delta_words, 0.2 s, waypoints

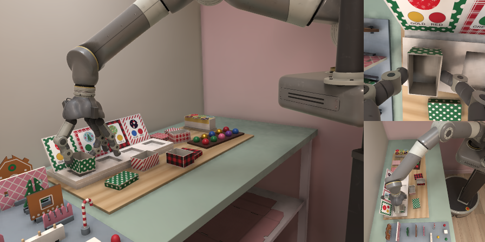R -315 287 815, -16 98 -9, 64 17 75, 49, tips 0 -38 176, 30 108 169, 0 34 178, -30 108 169. Base. Camera 371, -1 24 97, 100 5 0

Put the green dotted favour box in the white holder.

R left 1 down 3 near 3 tipaway 1 close 14t500503499i500500500m500495499r500500500
